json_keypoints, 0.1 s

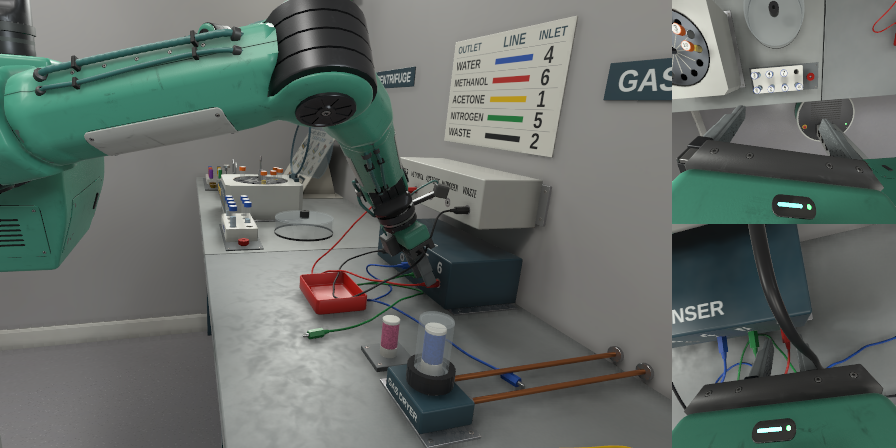R 736 -123 64, 50 1 -87, 0 -100 -1, 32. L 403 397 309, 10 -2 -99, -25 -97 0, 110. Base. Camera 316 -828 360, 31 92 -25, 95 -30 6
{"right": {"points": [676.2, -124.2, 167.6, 736.0, -97.5, 63.8, 736.3, -149.1, 63.6]}, "left": {"points": [390.7, 399.6, 428.2, 386.6, 334.0, 308.6, 419.1, 459.9, 309.1]}, "base": [0.0, 0.0, 0.000]}

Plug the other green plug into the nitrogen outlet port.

{"right": {"points": [659.2, -88.8, 186.8, 719.1, -62.1, 83.0, 719.3, -113.7, 82.7]}, "left": {"points": [389.8, 399.7, 428.6, 385.6, 334.1, 308.9, 418.1, 459.9, 309.4]}}
